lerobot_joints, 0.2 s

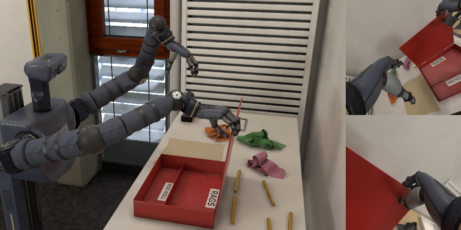R joints 110 8 -89 52 -130 57 -124, 794 -31 1165, 54 0 -84, 84 0 54, 20, tips 15 31 123, 21 65 125, 4 67 125, -12 67 121, -28 73 109. L joints 117 37 -54 72 72 -115 28, 542 281 1271, 0 0 -100, -100 0 0, 96, tips 15 12 123, 21 -106 124, 4 -106 125, -13 -107 122, -28 -104 102. Torso joints 575. Base. Camera 913 -1312 1747, -23 90 -38, 97 25 0
{"right_j1.pos": 110.0, "right_j2.pos": 7.7, "right_j3.pos": -89.2, "right_j4.pos": 52.1, "right_j5.pos": -130.1, "right_j6.pos": 57.3, "right_j7.pos": -123.6, "right_grip.pos": 21, "right_thumb_x.pos": 15.3, "right_thumb_y.pos": 31.1, "right_thumb_z.pos": 123.5, "right_index_x.pos": 21.0, "right_index_y.pos": 64.7, "right_index_z.pos": 124.6, "right_middle_x.pos": 4.1, "right_middle_y.pos": 67.3, "right_middle_z.pos": 125.1, "right_ring_x.pos": -12.5, "right_ring_y.pos": 67.0, "right_ring_z.pos": 121.2, "right_little_x.pos": -27.9, "right_little_y.pos": 73.0, "right_little_z.pos": 109.3, "left_j1.pos": 117.1, "left_j2.pos": 37.5, "left_j3.pos": -54.4, "left_j4.pos": 72.1, "left_j5.pos": 72.0, "left_j6.pos": -115.1, "left_j7.pos": 28.2, "left_grip.pos": 100, "left_thumb_x.pos": 15.0, "left_thumb_y.pos": 12.0, "left_thumb_z.pos": 123.1, "left_index_x.pos": 21.1, "left_index_y.pos": -105.7, "left_index_z.pos": 124.2, "left_middle_x.pos": 4.0, "left_middle_y.pos": -106.2, "left_middle_z.pos": 125.3, "left_ring_x.pos": -12.6, "left_ring_y.pos": -106.9, "left_ring_z.pos": 121.5, "left_little_x.pos": -28.2, "left_little_y.pos": -104.4, "left_little_z.pos": 102.2, "t1.pos": 575.1, "forward.pos": 0.0, "left.pos": 0.0, "turn_left.pos": 0.0}

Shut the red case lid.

{"right_j1.pos": 110.6, "right_j2.pos": 9.7, "right_j3.pos": -89.4, "right_j4.pos": 57.2, "right_j5.pos": -130.8, "right_j6.pos": 59.5, "right_j7.pos": -121.1, "right_grip.pos": 12, "right_thumb_x.pos": 16.3, "right_thumb_y.pos": 37.1, "right_thumb_z.pos": 121.5, "right_index_x.pos": 21.0, "right_index_y.pos": 60.7, "right_index_z.pos": 123.6, "right_middle_x.pos": 4.1, "right_middle_y.pos": 64.2, "right_middle_z.pos": 124.1, "right_ring_x.pos": -12.5, "right_ring_y.pos": 65.4, "right_ring_z.pos": 120.8, "right_little_x.pos": -27.9, "right_little_y.pos": 71.5, "right_little_z.pos": 109.3, "left_j1.pos": 117.2, "left_j2.pos": 37.5, "left_j3.pos": -54.4, "left_j4.pos": 72.1, "left_j5.pos": 72.0, "left_j6.pos": -115.1, "left_j7.pos": 28.2, "left_grip.pos": 100, "left_thumb_x.pos": 15.0, "left_thumb_y.pos": 12.0, "left_thumb_z.pos": 123.1, "left_index_x.pos": 21.1, "left_index_y.pos": -105.7, "left_index_z.pos": 124.2, "left_middle_x.pos": 4.0, "left_middle_y.pos": -106.2, "left_middle_z.pos": 125.3, "left_ring_x.pos": -12.6, "left_ring_y.pos": -106.9, "left_ring_z.pos": 121.5, "left_little_x.pos": -28.2, "left_little_y.pos": -104.4, "left_little_z.pos": 102.2, "t1.pos": 575.1, "forward.pos": -0.1, "left.pos": 0.0, "turn_left.pos": 0.0}
